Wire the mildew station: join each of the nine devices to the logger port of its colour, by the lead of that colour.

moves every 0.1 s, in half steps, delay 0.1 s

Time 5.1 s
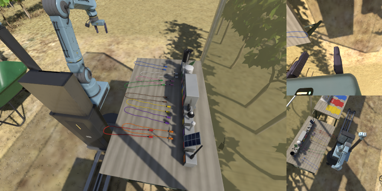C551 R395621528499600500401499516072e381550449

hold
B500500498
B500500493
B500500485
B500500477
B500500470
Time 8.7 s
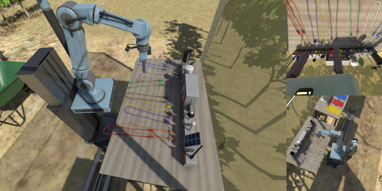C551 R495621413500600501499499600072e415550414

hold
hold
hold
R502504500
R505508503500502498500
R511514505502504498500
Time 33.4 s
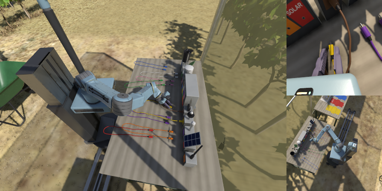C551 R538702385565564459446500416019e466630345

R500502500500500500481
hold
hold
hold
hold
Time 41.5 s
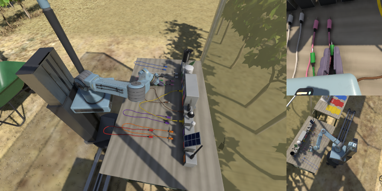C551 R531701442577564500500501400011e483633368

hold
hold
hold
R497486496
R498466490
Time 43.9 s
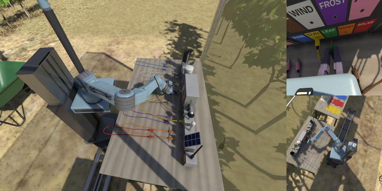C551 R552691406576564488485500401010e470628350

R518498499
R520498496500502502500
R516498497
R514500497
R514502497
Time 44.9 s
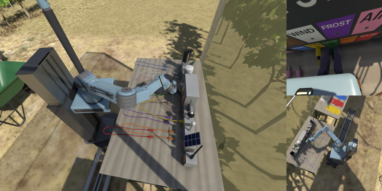C551 R559691405574566488484500401010e472628353

hold
R510498498
R504498499
R500498500
R498498500
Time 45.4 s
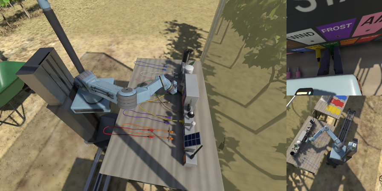C551 R560691405574566488484500401010e472628353

hold
hold
R498498500500500500510
R498498500500500500508
hold
hold
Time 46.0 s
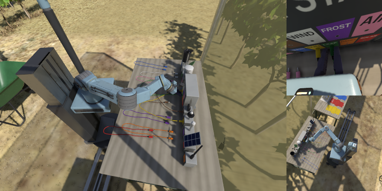C551 R560691405575565487484500401021e472628353

hold
hold
R484488501
R467476500
R450472481
R437478459e450472451
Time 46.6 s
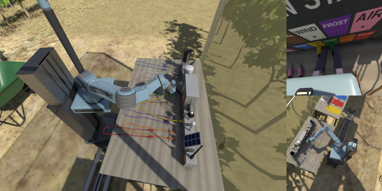C551 R556688405575565488484500401019e471625351

R435488439500498500500e437484437
R437498427e428492430
R440504422500498500500e424496433
R442504420e420500436
R442506420500498500500
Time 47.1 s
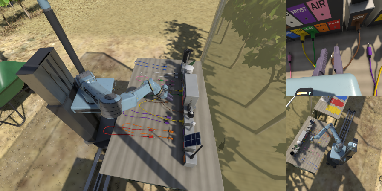C551 R539685389575565489485500401019e453621335

R440510420
R438512418500498500500
R442514421e410510454
R440516420e404516455
R440516422500498500500
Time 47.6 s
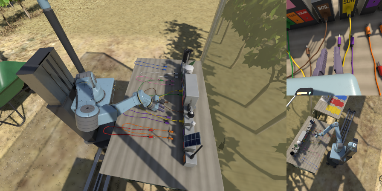C551 R523688367576564490487500401019e429622321

R442516421
R440514420498498500500
R442514421
R440514420500498500500e406500489
R442516421e413502494
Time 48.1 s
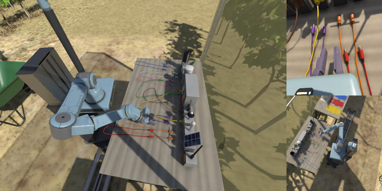C551 R507692345576564491488500401019e403623313

R443514425500498500500e420498499
R457510443e443492503
R470508461e466492504
R486504480e486498503
Re496498501
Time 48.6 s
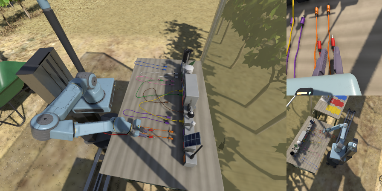C551 R494695328577564492490500401019e385622313

hold
hold
R515504501
R531510502500502502500
R537516501
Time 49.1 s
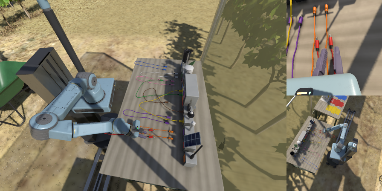C551 R494695327576564492490500401019e386622313

R531518500500502500500
R520520500
R511520502
R502512500
hold
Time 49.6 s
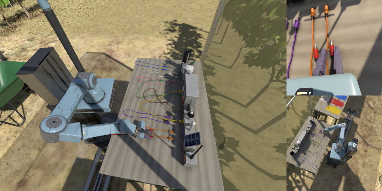C551 R501700328576565491488500401019e393628312

hold
R500502498500500500481
hold
hold
hold
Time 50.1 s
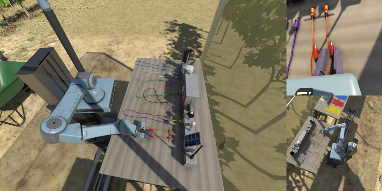C551 R501700328576564492489501401014e393628312

hold
hold
hold
hold
R500482498
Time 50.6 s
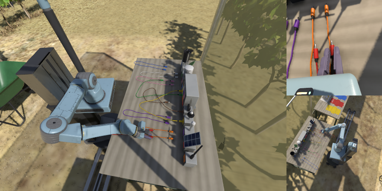C551 R501700328576564492489501401010e393628312

R505462495
R538460485500502500500e532462510
R576474471500502498500
R597486465500502498500
R601488462499504496500
